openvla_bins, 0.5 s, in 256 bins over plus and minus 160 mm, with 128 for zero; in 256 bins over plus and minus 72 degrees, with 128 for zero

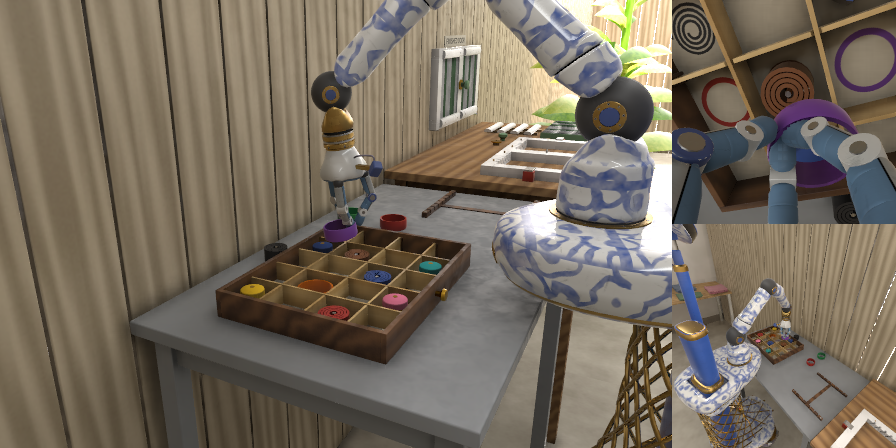R 30 -7 1116, 15 93 35, -97 21 -14, 1, tips 0 -13 146, 6 3 146, -4 2 147. Base. Camera 458, -2 -95 -32

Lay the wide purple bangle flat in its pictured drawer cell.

125 154 85 129 131 125 0 128 128 128 128 128 128 128 128 128 128 128 128
